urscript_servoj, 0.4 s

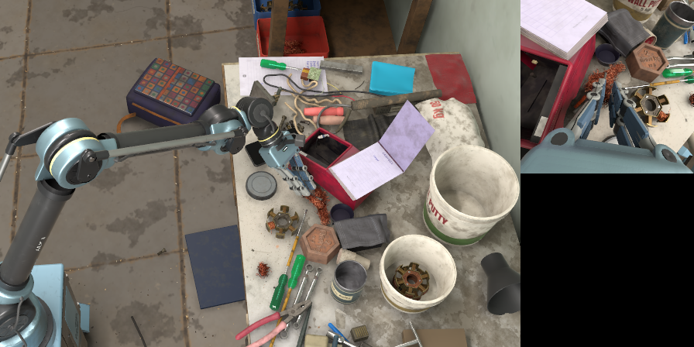R joints -31 33 121 -43 79 -101, 1026 272 54, 50 -48 -72, -69 -73 0, 14. Camera 736 -712 1748, 9 52 -85, 99 -10 4
servoj([-0.5493, 0.5798, 2.1150, -0.7573, 1.3793, -1.7576])
rq_move(225)

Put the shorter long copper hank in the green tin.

servoj([-0.5431, 0.5706, 2.1225, -0.7450, 1.3288, -1.8152])
rq_move(238)
